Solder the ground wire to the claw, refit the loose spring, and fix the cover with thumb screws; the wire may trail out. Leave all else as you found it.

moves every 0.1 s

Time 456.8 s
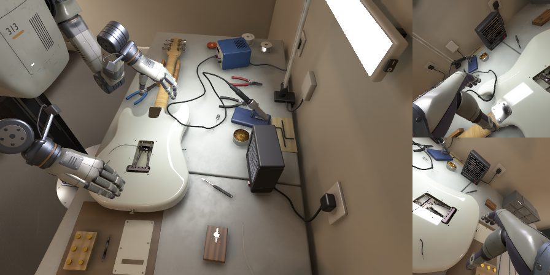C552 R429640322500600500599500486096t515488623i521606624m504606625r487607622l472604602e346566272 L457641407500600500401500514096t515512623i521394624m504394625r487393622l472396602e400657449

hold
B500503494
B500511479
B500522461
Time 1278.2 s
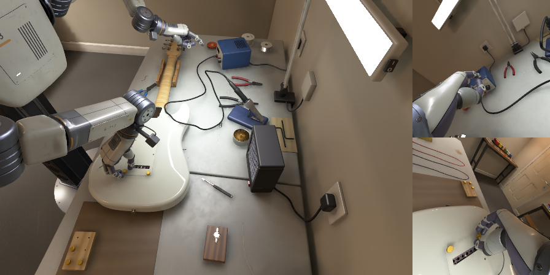C552 R437659341500600500421500438017t515531625i524563625m506563626r490540566l478539559e413575301 L482645485536593509410537479000t533422594i529390621m505460564r490463559l478463554e400573538

R500500500500501500500t500506500i500496501m500494500
R499501500500502500500
R499501500500503500500t500506500i500495500m500494500
R500500500500503500500t500505500i500493500m500494500
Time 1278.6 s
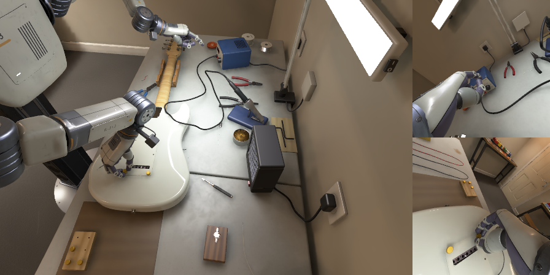C552 R437659341500600500420500440007t515536625i524559626m506558626r490540566l478539559e413576301 L482645485536593509410537479000t533422594i529390621m505460564r490463559l478463554e400573538

R500500499500503500500t500500499i500493500m500496500
R500500499500506500500t500500499i500493499m500499499
R500501499500525500500t501508498i499497498m500496497
R501500500501545500500t502514496i499498498m500494497r500500497l501500498e490509486
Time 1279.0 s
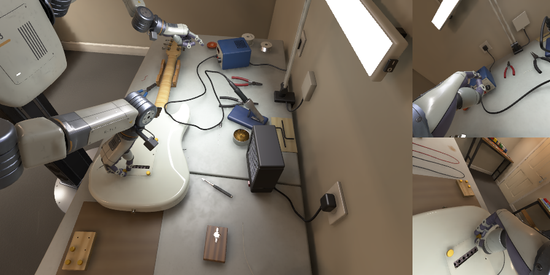C552 R437659341500600499414500449004t514535625i524553626m506556626r490540566l478539559e412576300 L482645485536593509410537479000t533422594i529390621m505460564r490463559l478463554e400573538

R501500500501560500500
R500499499500563500500i499497498m499493497r500500497l501500497e479508473
R499499499500563500500t502512496i498495498m499492496r500500497
R499499499500564500500t502513496i498494498r500500497l501500498e467503465
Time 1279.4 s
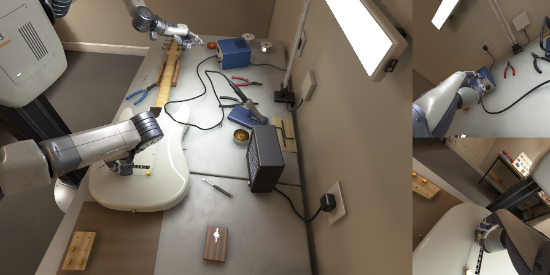C552 R437659340500600499403500524003t515538624i524555625m506556626r490540562l479540556e405580291 L482645485536593509410537479000t533422594i529390621m505460564r490463559l478463554e400573538

R499499500501564500500t502514495m500492496r500500497l500500498
R499499500501564500500r500500497l500500498e457497463
R499499500501564500500l500500498
R499499500500564500500t502510497i499496498m499494497r500501498l500501498e453493468
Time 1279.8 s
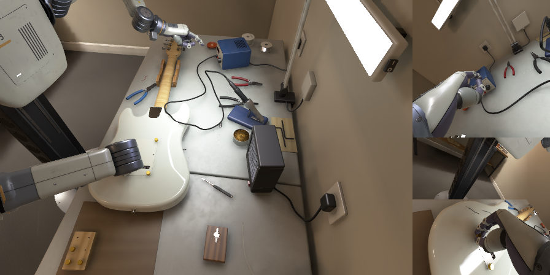C552 R437659340500600500452500588002t515538624i524555625m507556626r490540559l479540554e390580279 L482645485536593509410537479000t533422594i529390621m505460564r490463559l478463554e400573538

R499499500500564500500t502511497i499495498m499493497l500501498e455488474
R500499500500562499500t502512496m499492497r500501498
R500499501501549499500t502514496i498494498r499501499l500501499
R500499501501537499500m500492496l500501499
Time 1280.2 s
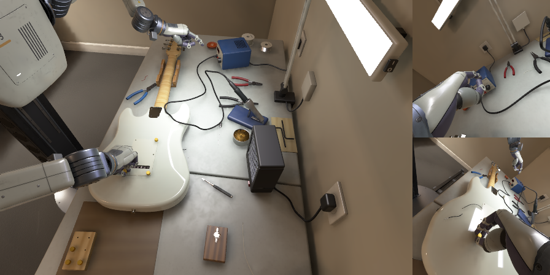C552 R436659340500600499527501596002t515538624i524555625m506556626r490541557l478541552e376575271 L482645485536593509410537479000t533422594i529390621m505460564r490463559l478463554e400573538

R501499501500528500500r500502499e496478500
R501500500500525500500t501510496i499495498m500494497
R500499501500525500500e502478504
R500500501501525500500e497494500
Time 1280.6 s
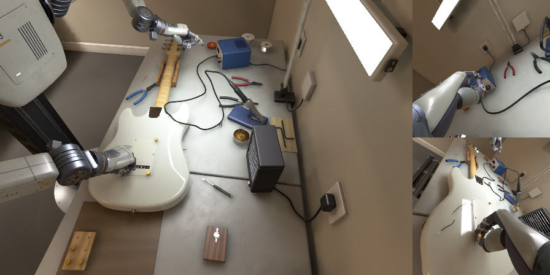C552 R436659340500600499558500582003t515538624i524555625m507556626r490543556l478542551e375568271 L482645485536593509410537479000t533422594i529390621m505460564r490463559l478463554e400573538

R500499501501525500500t501510497e487515493
R500499501500525500500t501511497i499496499e483531490
R500499500500526500500t502513496i499496499
R500499500500527500500t502514496i499495499m499493497
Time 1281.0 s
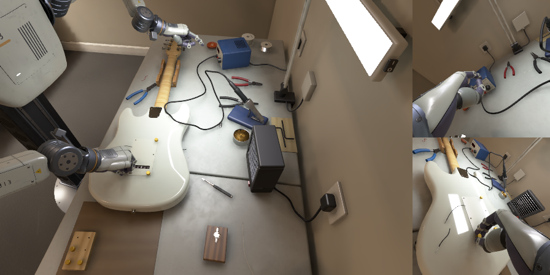C552 R436659341500600500580500560003t514537625i524554625m507556626r490543556l478542551e370575268 L482645484536593509410537479000t533422594i529390621m505460564r490463559l478463554e400573538

R500500500500535500500t502515495i499495498
R501500500499544500500t502514495m499492496
R501500500500553500500i498495498m500492496e522529511
R502500500500559500500
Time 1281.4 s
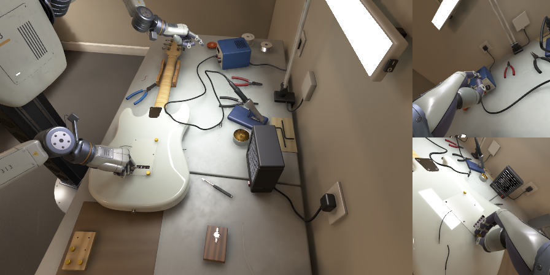C552 R436659341500600500599500512002t514538624i524554625m506556626r490543556l478542551e371586269 L482645485536593509410537479000t533422594i529390621m505460564r490463559l478463554e400573538

R502500500500563500500
R502500500499564500500e554529534
R502500500499565500500
R501500500499565501500e551518541
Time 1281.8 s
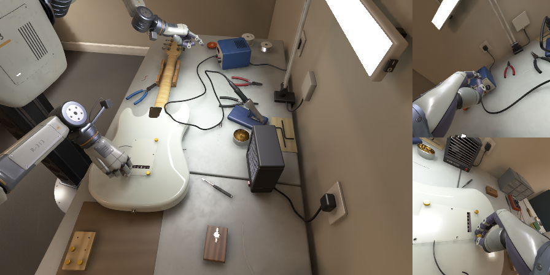C552 R436659341501600501578500437002t514537625i524554625m506555625r490543556l478542551e389596279 L482645485536593509410537479000t533422594i529390621m505460564r490463559l478463554e400573538

R501500500499565501500e549500540
R501499500499563502500e545482537
R501499499499552501500e533478528
R500499499499531501500
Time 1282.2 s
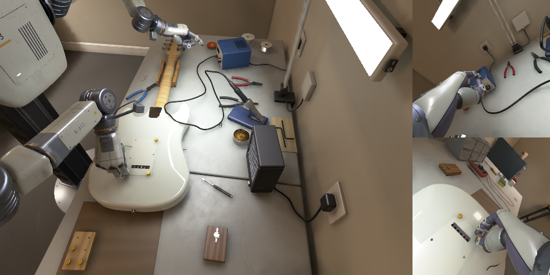C552 R437659341501600501510501401002t514538624i524554625m506556626r490543556l478542551e404594292 L482645485536593509410537479000t533422594i529390621m505460564r490463559l478463554e400573538

R500499499
hold
hold
R500499499500499501500t502511497i499496499m500495498e502493501
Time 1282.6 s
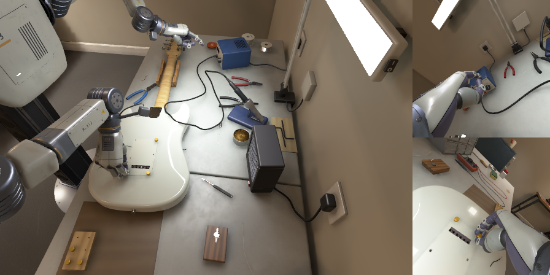C552 R437659341501600500500500400002t514537624i524554625m506556626r490543556l478542551e406593294 L482645485536593509410537479000t533422594i529390621m505460564r490463559l478463554e400573538

R500499499500498501500t501504499i500499499m500498499e503490502
R500499499500497501500t500499500i500501500m500501500e503487501
R500499500500494500500t500497500i500503500m500503500e503484501
R500499500500476500500t500496500i500505500m500505500e501471498
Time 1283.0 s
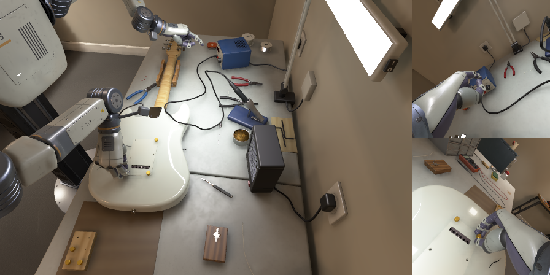C552 R437659341501600500504500400007t514535625i524556625m506557626r490543556l478542551e407589294 L482645485536593509410537479000t533422594i529390621m505460564r490463559l478463554e400573538

R500500500500455500500t501494499i500508499m500507499r500500503l500499504e494464488
R499500499499440501500t501496499i500506500r500499504l500499503
R498500499499436500500t501498500m500502500r500498507l501498506
R498500499500437500500r500499504l500499503
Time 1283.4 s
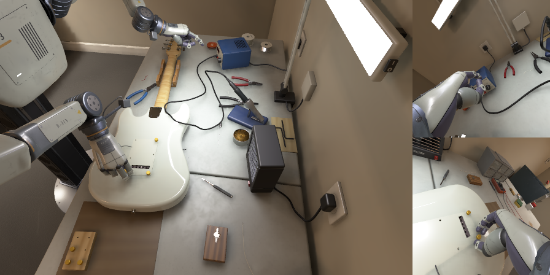C552 R437659341500600500564499423018t515530624i524563625m506564625r490541561l478540555e402577288 L482645485536593509410537479000t533422594i529390621m505460564r490463559l478463554e400573538

R498500500500436500500t500501500r499501503l500500503e448490458
R499499500500436500500r500500502l500500502
R499500499500436500500r500500502
R500500499501435500500
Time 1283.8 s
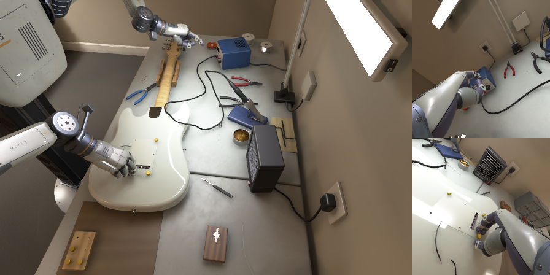C552 R436659341500600499600500495017t515531624i524563625m506563625r490541564l478539558e383572274 L482645485536593509410537479000t533422594i529390621m505460564r490463559l478463554e400573538

R500500499501439500500r500499501l501500501e479463495
R502499499501454499500
R502498499501471499500r500499501
R501499499501482500500e507480509
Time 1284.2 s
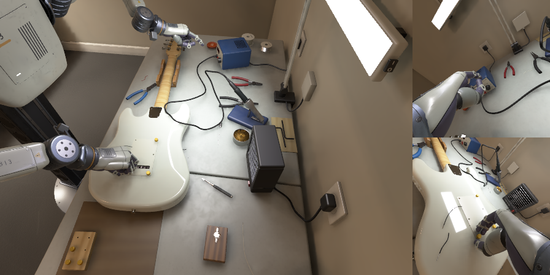C552 R436659341501600499583500555017t515531624i524563625m506563625r490540565l479539559e378560274 L482645485536593509410537479000t533422594i529390621m505460564r490463559l478463554e400573538

R501500499500485501500e505488506
R501500499500485501500e503495503
R500500499500485500500e502498502
R501500499500485499500e502499501
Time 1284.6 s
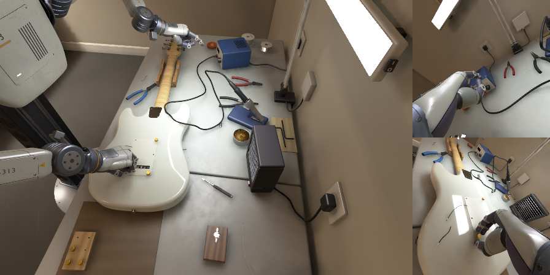C552 R436659341500600500571500570017t515531624i524563625m506563625r490540566l479539559e380557276 L482645485536593509410537479000t533422594i529390621m505460564r490463559l478463554e400573538

R500501500500484500500e501504499
R501501500500481500500
R501500501500476500500e486542484
R500500500500473500500e485550484
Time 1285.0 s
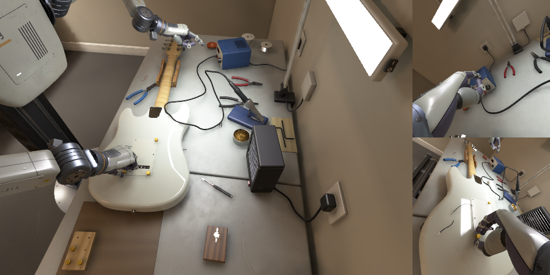C552 R437659341500600499553501585017t515531624i524563625m506563625r490540566l479539559e378564273 L482645485536593509410537479000t533422594i529390621m505460564r490463559l478463554e400573538

R499499499500471500500e492545491
R499499499500466500500
R500500500500456500500
R501500501500446500500
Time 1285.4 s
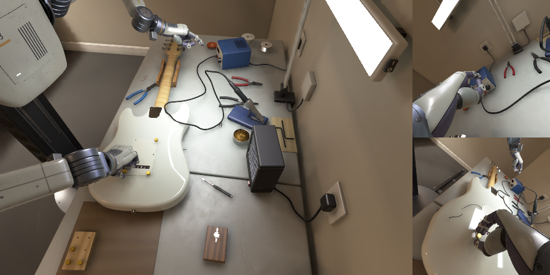C552 R436659340500600499511501599017t515531624i524563625m506563625r490540566l479539559e378578271 L482645485536593509410537479000t533422594i529390621m505460564r490463559l478463554e400573538

R501501500500439500500e540514522
R501500500500436500500
R501500500500435500500e548504534
R501500501500436500500
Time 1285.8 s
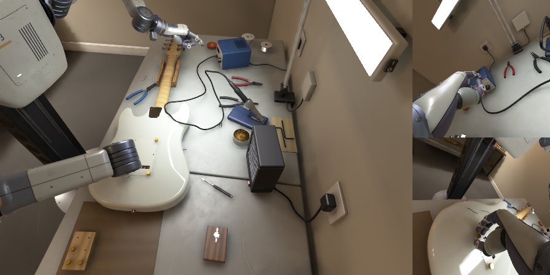C552 R437659340501600500437500578017t515531624i524563625m506563625r490540566l479539559e393582280 L482645485536593509410537479000t533422594i529390621m505460564r490463559l478463554e400573538

R500500500499436500500e542494537
R500501500498435500500
R501500500498436499500e533485536
R501500500499436500500
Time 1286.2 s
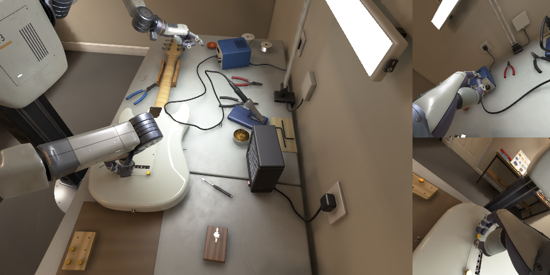C552 R437659341501600501400500508017t515531624i524563625m506563625r490540566l479539559e407581293 L482645485536593509410537479000t533422594i529390621m505460564r490463559l478463554e400574538

R500500499499436500500e521482528
R499501500499442500500
R500500500499464499500
R500500500499485500500
